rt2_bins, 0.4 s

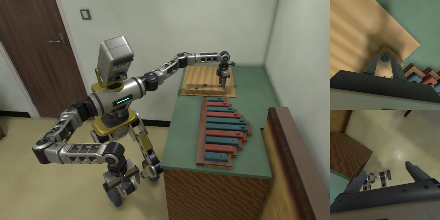R 502 -229 899, 0 0 -100, 0 -100 0, 110. L 165 744 845, 0 1 -100, 92 -38 0, 37. Base. Camera 1030 -365 1652, -66 45 -60, 61 79 -7

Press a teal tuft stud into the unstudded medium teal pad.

0 128 128 128 128 128 128 0 129 128 126 128 128 128 169 128 128 128
